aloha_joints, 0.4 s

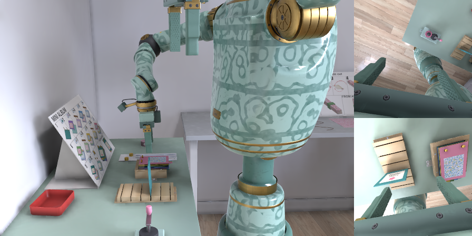R joints 73 42 -108 116 90 -83 -64, 324 -169 944, -5 1 -100, -20 -98 0, 95. L joints -3 140 11 122 159 -80 53, 332 318 1292, 0 0 -100, 0 -100 0, 110. Torso joints 470. Base. Camera 495 935 1321, -23 -94 -25, -97 24 -1
[-0.048, 2.446, 0.188, 2.132, 2.770, -1.398, 0.923, 1.00, 1.282, 0.735, -1.880, 2.031, 1.563, -1.455, -1.124, 0.87, 0.470, 0.000, 0.000, 0.000]

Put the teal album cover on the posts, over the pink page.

[-0.048, 2.445, 0.187, 2.132, 2.770, -1.399, 0.923, 1.00, 1.279, 0.545, -1.817, 1.680, 2.016, -1.499, -1.384, 0.89, 0.470, 0.000, 0.000, 0.000]
